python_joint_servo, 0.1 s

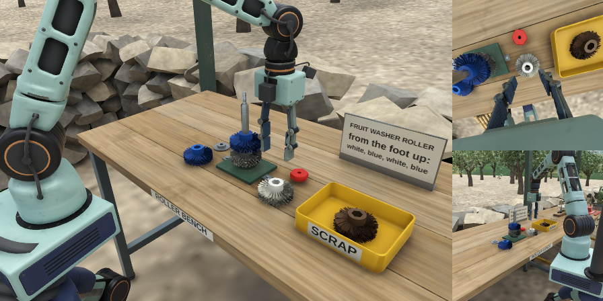R joints 39 25 -3 93 2 63 -30, 412 -331 145, 0 1 -100, -22 -98 -1, 58. Torso joints 249. Base. Camera -227 -634 523, 72 51 -48, 55 -83 -5
arm.servo_j([0.673, 0.430, -0.056, 1.622, 0.030, 1.096, -0.517])
arm.gripper.move(0.058)
torso.move(0.249)
base.move(0.000, 0.000, 0.000)

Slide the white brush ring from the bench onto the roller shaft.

arm.servo_j([0.671, 0.467, -0.056, 1.678, 0.033, 0.998, -0.518])
